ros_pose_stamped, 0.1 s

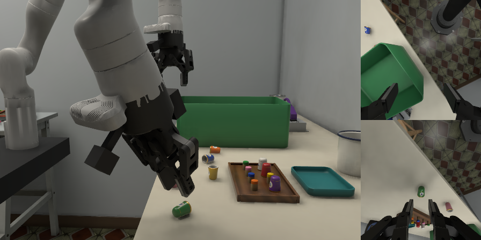R 620 -252 65, 31 32 -90, -74 67 -2, 31. L 572 264 167, 2 -8 -100, -83 55 -6, 85. Camera 654 -690 232, -6 98 -19, 100 6 0
right_pose: {position: {x: 0.6201, y: -0.2524, z: 0.0647}, orientation: {x: -0.399, y: 0.888, z: 0.083, w: 0.212}}
right_gripper: {position: 0.0310}
left_pose: {position: {x: 0.5716, y: 0.2639, z: 0.1667}, orientation: {x: 0.473, y: -0.880, z: 0.038, w: 0.011}}
left_gripper: {position: 0.0854}

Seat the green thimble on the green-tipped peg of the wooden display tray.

right_pose: {position: {x: 0.6194, y: -0.2545, z: 0.0627}, orientation: {x: -0.389, y: 0.893, z: 0.088, w: 0.206}}
left_pose: {position: {x: 0.5717, y: 0.2639, z: 0.1667}, orientation: {x: 0.473, y: -0.880, z: 0.038, w: 0.011}}
